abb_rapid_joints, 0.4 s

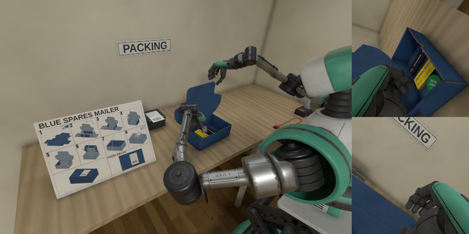R joints 97 34 -60 106 45 -92 58, 588 -76 1122, 31 1 -95, 95 1 31, 34, tips 15 23 124, 21 71 125, 4 71 126, -12 72 122, -28 74 109. L joints 69 49 -57 106 83 -60 -52, 545 91 906, 42 -1 -91, 3 100 0, 43, tips 15 -18 124, 21 -77 125, 4 -76 125, -12 -77 122, -27 -79 110. Torso joints 205. Base. Camera -2 669 1456, 66 -55 -52, -63 -78 3
T_ROB_R: MoveAbsJ [96.8,34.1,-60.2,106.4,44.5,-92.0,58.0], vmax, fine, tool0;
T_ROB_R: g_MoveTo 33.6;
T_ROB_R: Set_thumb [15.2,22.8,124.4];
T_ROB_R: Set_index [21.2,71.4,125.2];
T_ROB_R: Set_middle [4.0,71.5,125.7];
T_ROB_R: Set_ring [-12.4,72.4,121.5];
T_ROB_R: Set_little [-27.7,74.1,109.1];
T_ROB_L: MoveAbsJ [68.8,48.7,-57.4,106.1,82.8,-60.2,-52.1], vmax, fine, tool0;
T_ROB_L: g_MoveTo 43.5;
T_ROB_L: Set_thumb [15.1,-17.8,124.2];
T_ROB_L: Set_index [21.1,-76.6,125.1];
T_ROB_L: Set_middle [4.0,-76.0,125.0];
T_ROB_L: Set_ring [-12.1,-77.2,121.8];
T_ROB_L: Set_little [-27.4,-79.3,109.5];
Set_torso [205.2];
Set_base [0.0,0.0,0.0];

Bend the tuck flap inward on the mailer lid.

T_ROB_R: MoveAbsJ [98.7,27.1,-61.7,97.3,42.0,-90.3,57.0], vmax, fine, tool0;
T_ROB_R: g_MoveTo 33.7;
T_ROB_R: Set_thumb [15.4,22.5,124.5];
T_ROB_R: Set_index [21.2,71.2,126.0];
T_ROB_R: Set_middle [4.0,71.6,125.7];
T_ROB_R: Set_ring [-12.5,72.6,121.6];
T_ROB_R: Set_little [-27.6,74.0,109.1];
T_ROB_L: MoveAbsJ [68.8,48.7,-57.3,106.1,83.1,-60.4,-53.0], vmax, fine, tool0;
T_ROB_L: g_MoveTo 43.8;
T_ROB_L: Set_thumb [15.4,-17.9,124.5];
T_ROB_L: Set_middle [4.0,-75.7,125.5];
T_ROB_L: Set_ring [-12.1,-77.0,121.8];
T_ROB_L: Set_little [-27.3,-79.1,109.5];
